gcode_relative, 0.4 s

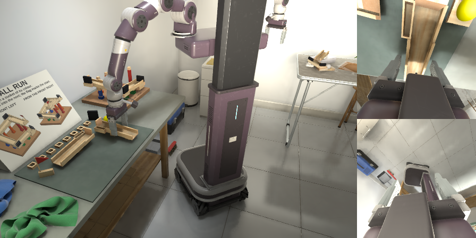R 87 -434 307, 0 0 -100, -93 -36 0, 94. L -125 592 53, -1 0 -100, 72 -70 0, 78. Base. Camera -1123 713 690, 79 -33 -52, -39 -92 0

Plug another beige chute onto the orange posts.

T2 G91 G1 X-0.1 Y-0.1 Z-10.1 A0.2 B0.0 C0.0 S78.2
